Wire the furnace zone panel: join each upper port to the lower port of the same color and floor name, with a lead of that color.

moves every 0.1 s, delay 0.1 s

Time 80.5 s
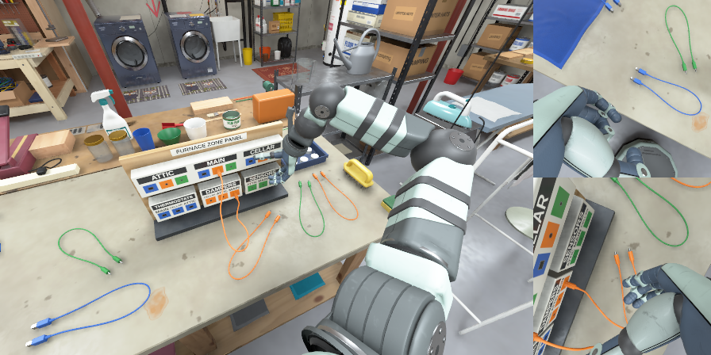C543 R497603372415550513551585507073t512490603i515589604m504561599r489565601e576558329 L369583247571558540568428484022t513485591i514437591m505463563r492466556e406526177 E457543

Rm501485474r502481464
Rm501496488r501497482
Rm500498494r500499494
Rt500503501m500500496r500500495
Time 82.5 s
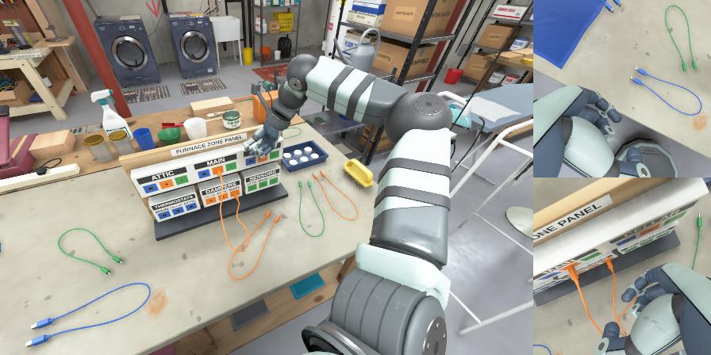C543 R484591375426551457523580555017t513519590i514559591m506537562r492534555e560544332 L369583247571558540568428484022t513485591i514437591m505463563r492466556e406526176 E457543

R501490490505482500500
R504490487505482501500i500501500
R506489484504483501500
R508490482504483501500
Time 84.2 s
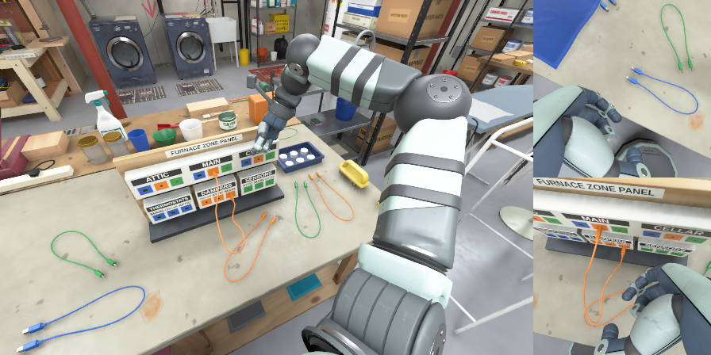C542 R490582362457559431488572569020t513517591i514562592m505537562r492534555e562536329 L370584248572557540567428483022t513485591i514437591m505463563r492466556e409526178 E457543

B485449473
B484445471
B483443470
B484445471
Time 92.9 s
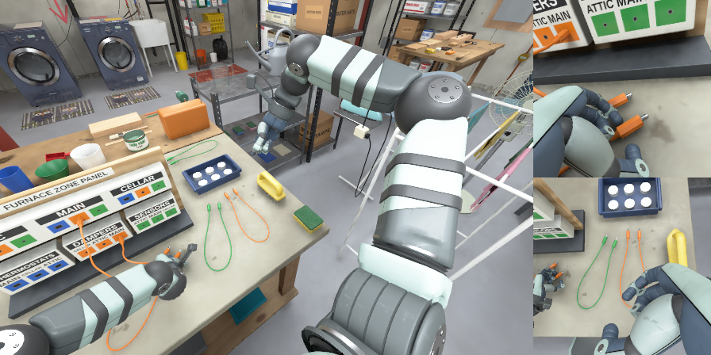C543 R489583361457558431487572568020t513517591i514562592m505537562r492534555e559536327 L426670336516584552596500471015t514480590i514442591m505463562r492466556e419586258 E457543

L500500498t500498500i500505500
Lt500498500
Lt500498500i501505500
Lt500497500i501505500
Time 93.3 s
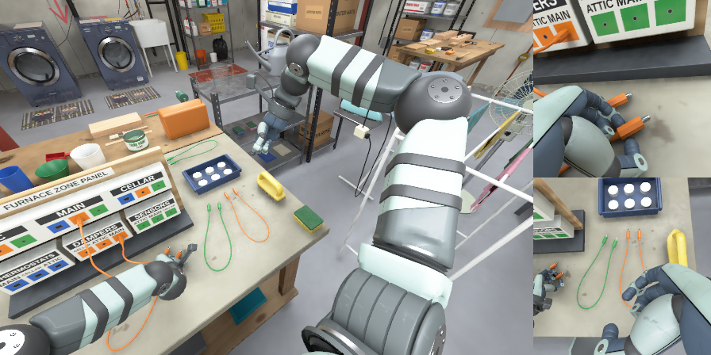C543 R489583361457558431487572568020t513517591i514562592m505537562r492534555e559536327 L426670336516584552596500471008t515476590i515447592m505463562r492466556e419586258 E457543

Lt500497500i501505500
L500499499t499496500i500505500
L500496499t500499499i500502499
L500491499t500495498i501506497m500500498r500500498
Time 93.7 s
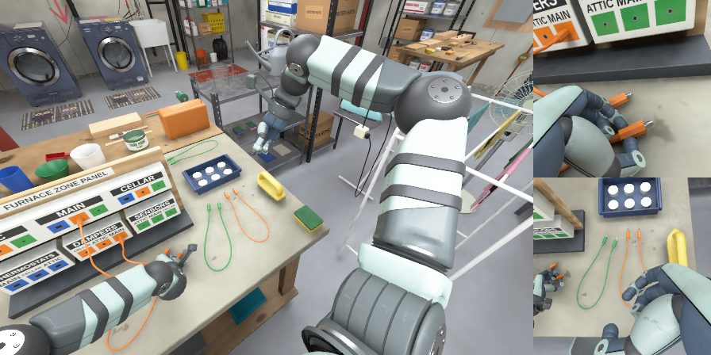C543 R489583361457558431487572568020t513517591i514562592m505537562r492534555e559536327 L426670336516584552596500471004t515474591i515452592m505463562r492466556e419586258 E457543

L500483499t501492496i502508495m500500497
L500478499t501495498i501505497r500500497
L500485498m500500497
Li500505498r500500498
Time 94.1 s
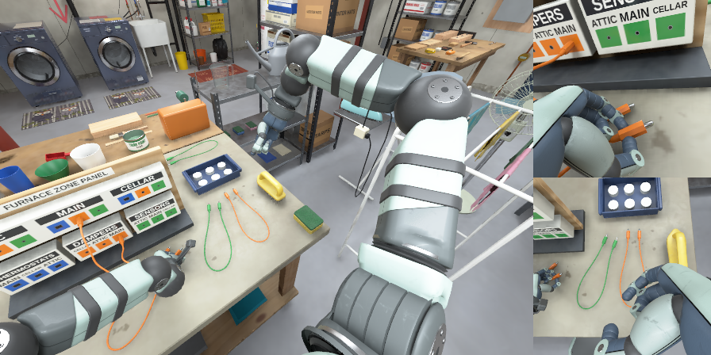C543 R489583361457558431487572568020t513517591i514562592m505537562r492534555e559536327 L426664336516584552596500471003t515473590i516453592m505463560r492466554e418582257 E457543

Lm500500497r500500498
L500499499
Lt500495498m500500497r500500498
L500495499
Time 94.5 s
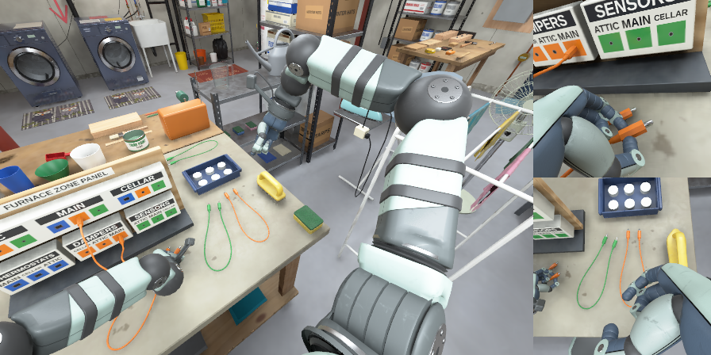C543 R489583361457558431487572568020t513517591i514562592m505537562r492534555e559536327 L426663336516584552596500471003t515474590i515453592m505463556r492466551e417581257 E457543

L500489498r500499498
L499480498
L498470499501500498500
L497461499503499495500
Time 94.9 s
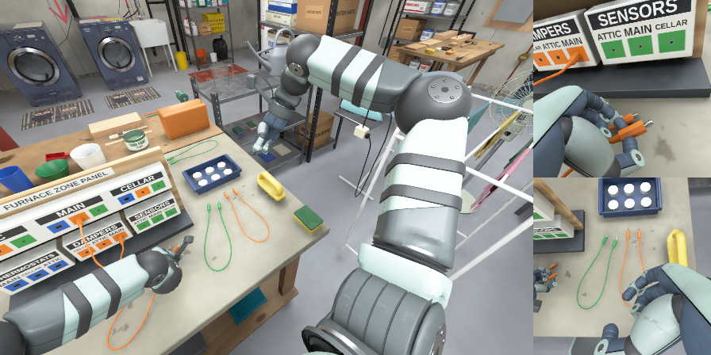C543 R489583361457558431487572568020t513517591i514562592m505537562r492534555e559536327 L426658336516584552596500471003t515474590i515453592m505463554r492465549e416578257 E457543

L495454499504498493500m500499499r500499499
L493450499505498491500
L492450500506498489500
L492450500506498487500e482481480
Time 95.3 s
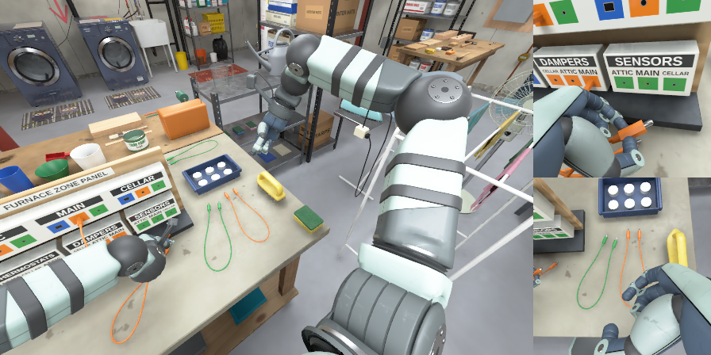C543 R489583361457558431487572568020t513517591i514562592m505537562r492534555e559536327 L424639337523579557596492473003t515474590i515453592m505462554r492464548e410567251 E457543

L493450500506498487500e483485479
L492450500507498488500
L492451500507498488500
L493450500507497487500
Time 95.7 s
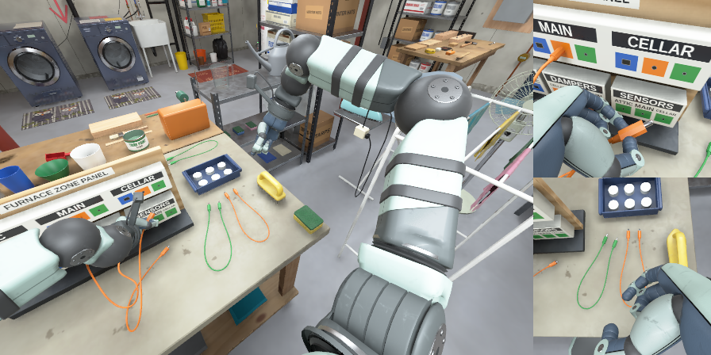C543 R489583361457558431487572568020t513517591i514562592m505537562r492534555e559536327 L421616338535567566594476474003t515474590i515453592m505462553r492464548e403558242 E457543

L493450500507497487500
L493451500506498488500
L493451500506498488500
L492451501507498488500
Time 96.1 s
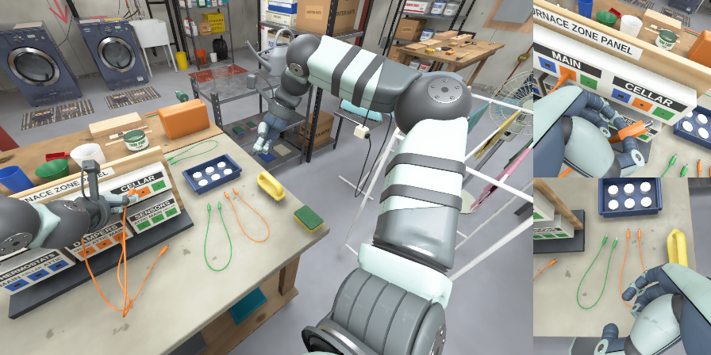C543 R489583361457558431487572568020t513517591i514562592m505537562r492534555e559536327 L418594338544552573589461475003t515474590i515453592m505462553r492464548e399551234 E457543

L492451501507498488500e498493492
L493451500507497487500e499494494
L493451500507497487500
L493450500507498488500
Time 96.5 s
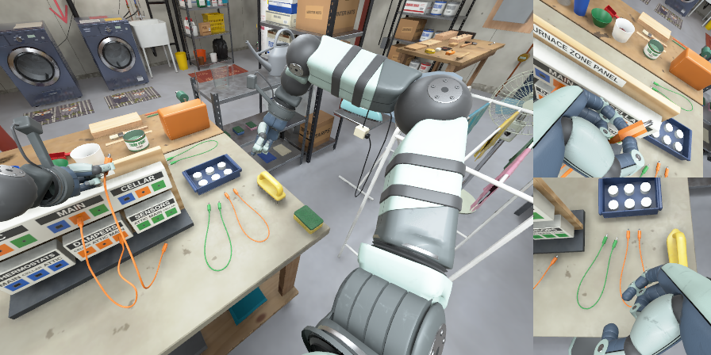C543 R489583361457558431487572568020t513517591i514562592m505537562r492534555e559536327 L415572339549535580581448473003t515473590i515453592m505462553r492464548e398547230 E457543

L493451500507498488500
L493451500507497488500
L494451501506498488500i501506497
L494451501506498488500
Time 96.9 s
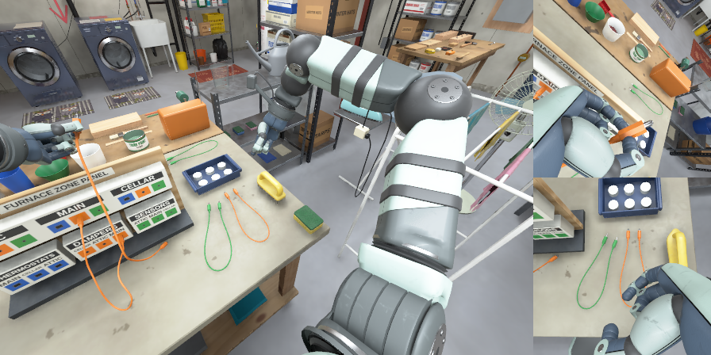C543 R489583361457558431487572568020t513517591i514562592m505537562r492534555e559536327 L412550340551517584571437469003t515473590i515453592m505462553r492464548e400542228 E457543

L493451500507497488500t500494498
L495455498507497488500i501507497r500500499
L498459496506498490500i501506497m500500499
L502468493504498492500t501495498i501505497
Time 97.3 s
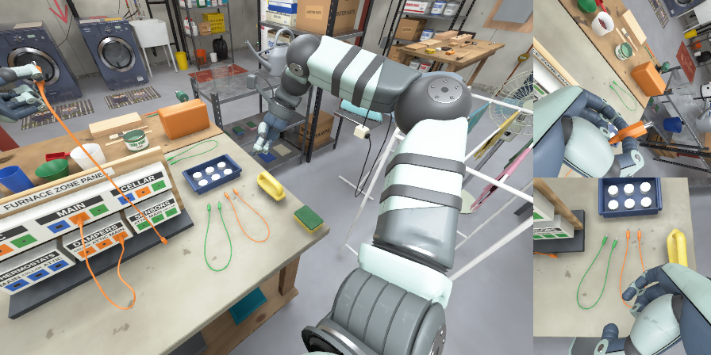C543 R489583361457558431487572568020t513517591i514562592m505537562r492534555e559536327 L409528341550499587560428465003t514473590i515453592m505462553r492464548e404536228 E457543

L506478490503499494500
L508486486502499497500e498500496
L509494483m500500501
L511497480
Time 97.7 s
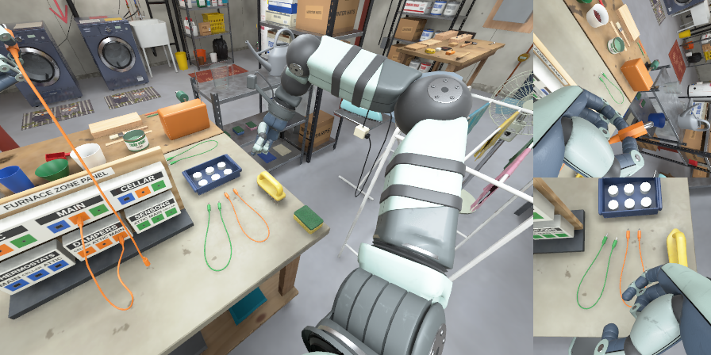C543 R489583361457558431487572568020t513517591i514562592m505537562r492534555e559536327 L411517337547490588554424463003t514473590i515453592m505462553r492464547e406533227 E457543

L511497476500499499500
L512497472
L511496468500499500500
L509496465500498500500
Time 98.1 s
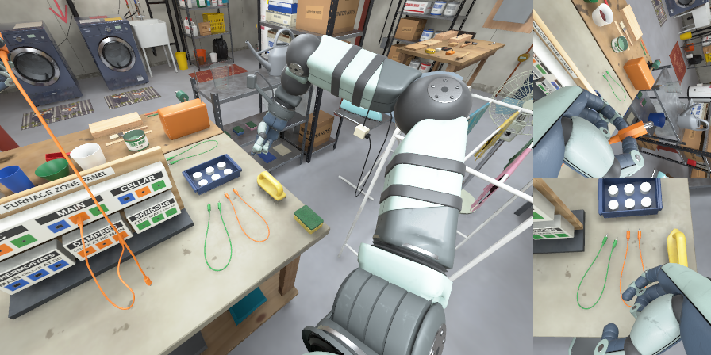C543 R489583361457558431487572568020t513517591i514562592m505537562r492534555e559536327 L416516328546490588553424463003t514473590i515453592m505462553r492464547e402533220 E457543

L507496463500498499500t501494498i501506497
L505497461500498499500t501495498i501505497
L502498458500498500500r500500501
L498498458500497500500
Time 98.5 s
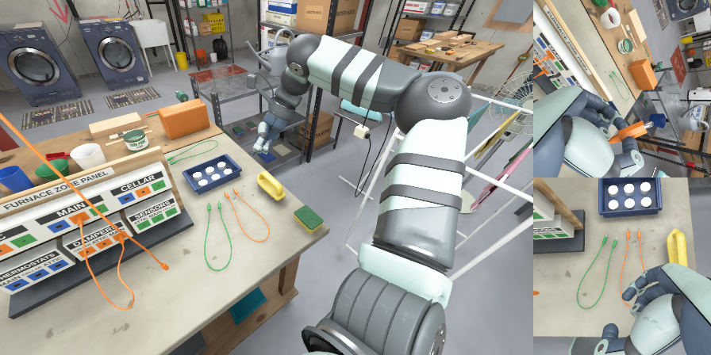C543 R489583361457558431487572568020t513517591i514562592m505537562r492534555e559536327 L420515313543489590554423465003t514473590i515453592m505462553r492464547e398533209 E457543

L493498459500497500500t501494498i501506497e496500465
L487500460499497500500t501495498i501505498e498501460
L481501462499497500500e497506464
L478501465500497500500
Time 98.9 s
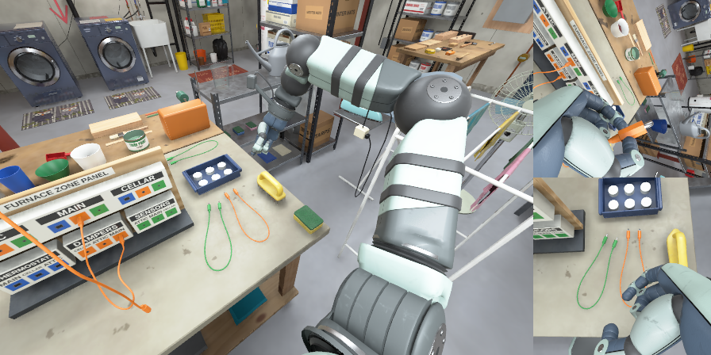C543 R489583361457558431487572568020t513517591i514562592m505537562r492534555e559536327 L417514296539489592556423468003t514473590i515453592m505462553r492464548e396534194 E457543

L476501469500497501500
L476502472500497501500e500508474
L476503475500497500500e501508476
L477502479500497500500
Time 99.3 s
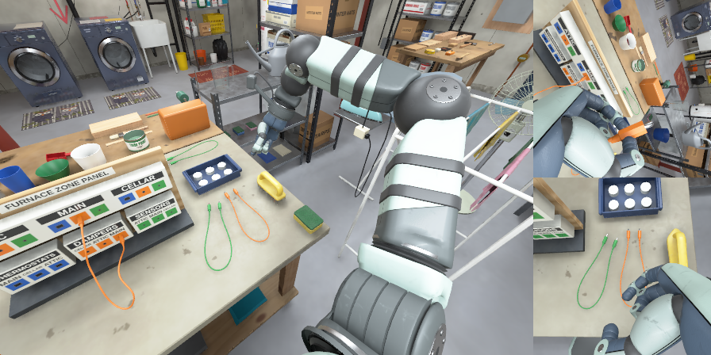C543 R489583361457558431487572568020t513517591i514562592m505537562r492534555e559536328 L407516282535490593558424470003t515473590i516453592m505462553r492464548e396539181 E457543

L478502483499497501500
L479502486
L481502490500498500500
L484502492500498500500
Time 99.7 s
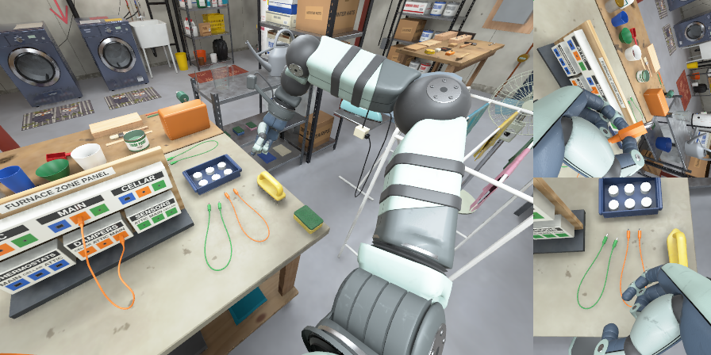C543 R489583361457558431487572568020t513517591i514562592m505537562r492534555e559536328 L396517274531491595559424473003t515473590i516453592m505462553r492464548e396542174 E457543

L487501494500498501500
L490500495
L492500496
L496500497
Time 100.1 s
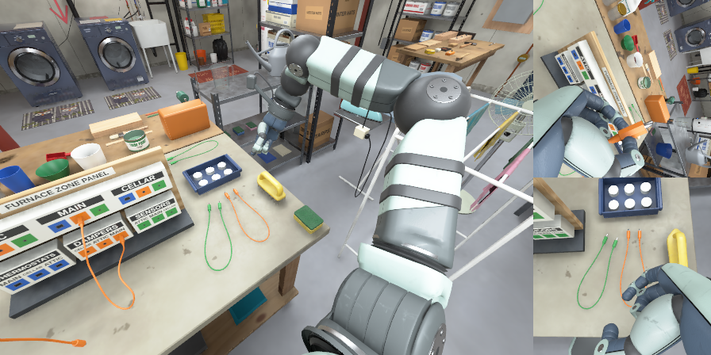C543 R489583361457558431487572568020t513517591i514562592m505537562r492534555e559536328 L390518272529491595560424475003t515473590i516453592m505462553r492464548e396544172 E457543

L499500498
hold
L501499499
hold
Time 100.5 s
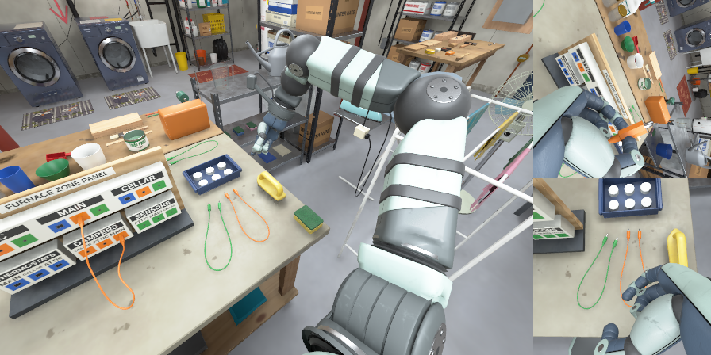C543 R489583361457558431487572568020t513517591i514562592m505537562r492534555e559536328 L388518271529491595560424475003t515473590i516453592m505462553r492464548e395544172 E457543

hold
hold
hold
hold
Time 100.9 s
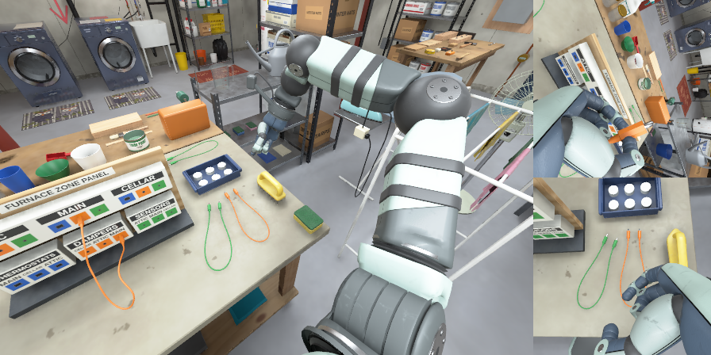C543 R489583361457558431487572568020t513517591i514562592m505537562r492534555e559536328 L388518271529491595560424475003t515473590i516453592m505462553r492464548e395544172 E457543

hold
hold
hold
hold
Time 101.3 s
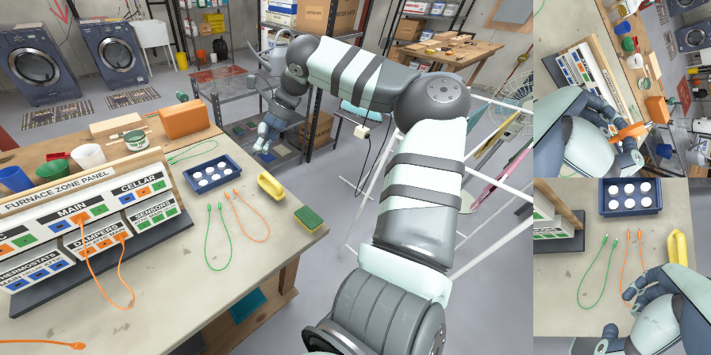C543 R489583361457558431487572568020t513517591i514562592m505537562r492534555e559536328 L388518271529491595560424475003t515473590i516453592m505462553r492464548e395544172 E457543

hold
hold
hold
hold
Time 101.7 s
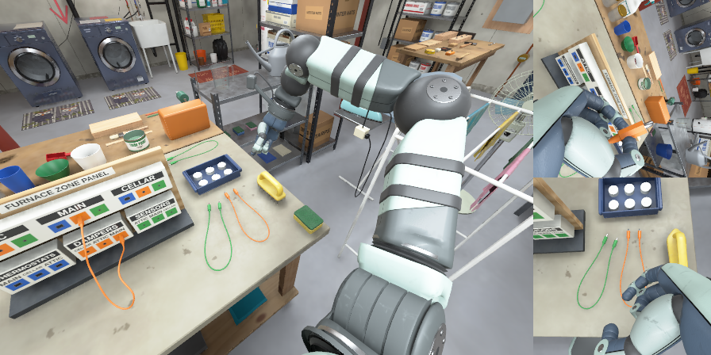C543 R489583361457558431487572568020t513517591i514562592m505537562r492534555e559536328 L388518271529491595560424475003t515473590i516453592m505462553r492464548e395544172 E457543

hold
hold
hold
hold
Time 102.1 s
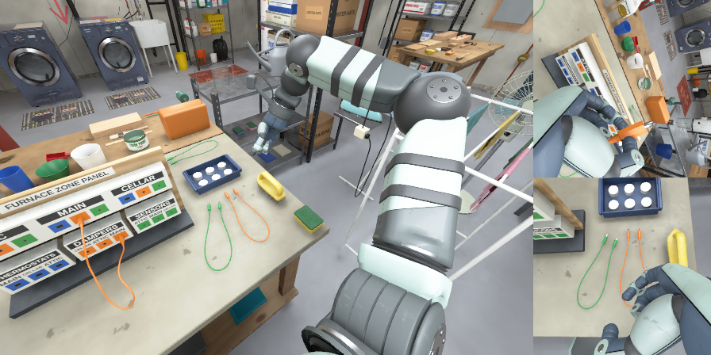C543 R489583361457558431487572568020t513517591i514562592m505537562r492534555e559536328 L388518271529491595560424475003t515473590i516453592m505462553r492464548e395544172 E457543

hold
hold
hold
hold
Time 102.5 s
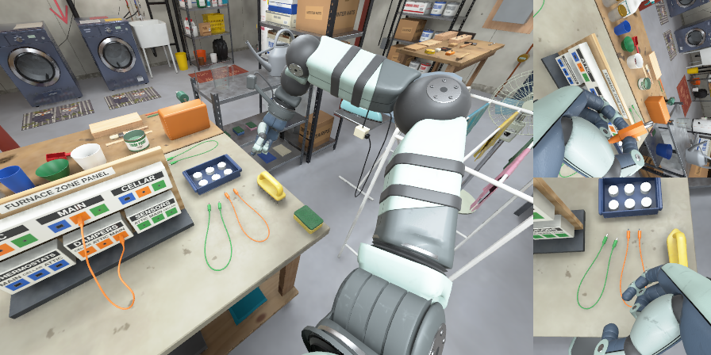C543 R489583361457558431487572568020t513517591i514562592m505537562r492534555e559536328 L388518271529491595560424475003t515473590i516453592m505462553r492464548e395544172 E457543

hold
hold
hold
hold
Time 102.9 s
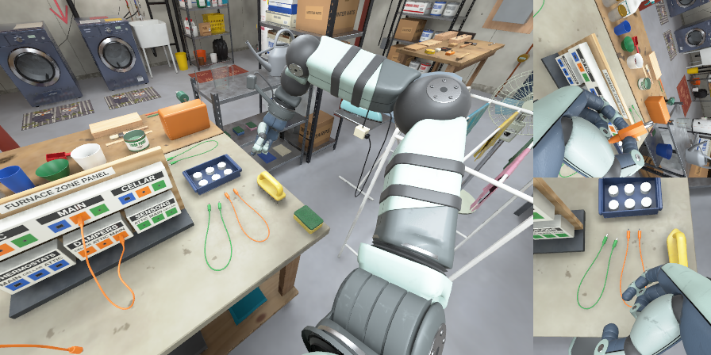C543 R489583361457558431487572568020t513517591i514562592m505537562r492534555e559536328 L388518271529491595560424475003t515473590i516453592m505462553r492464548e395544172 E457543

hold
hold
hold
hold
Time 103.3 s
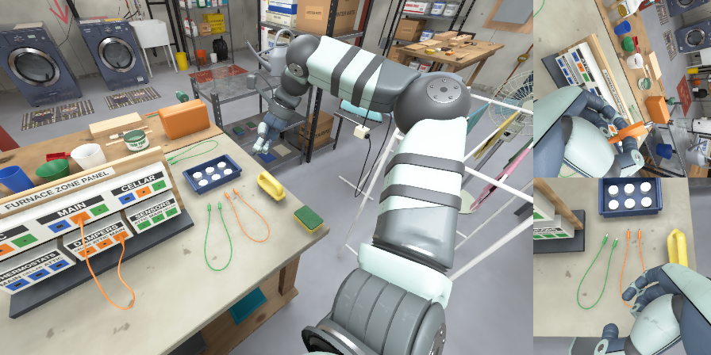C543 R489583361457558431487572568020t513517591i514562592m505537562r492534555e559536328 L388518271529491595560424475003t515473590i516453592m505462553r492464548e395544172 E457543

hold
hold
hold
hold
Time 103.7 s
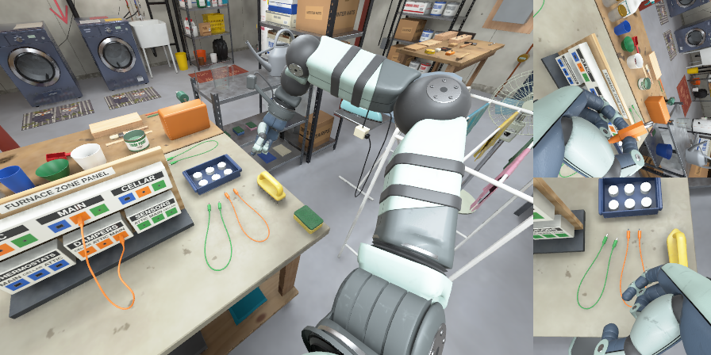C543 R489583361457558431487572568020t513517591i514562592m505537562r492534555e559536328 L388518271529491595560424475003t515473590i516453592m505462553r492464548e395544172 E457543

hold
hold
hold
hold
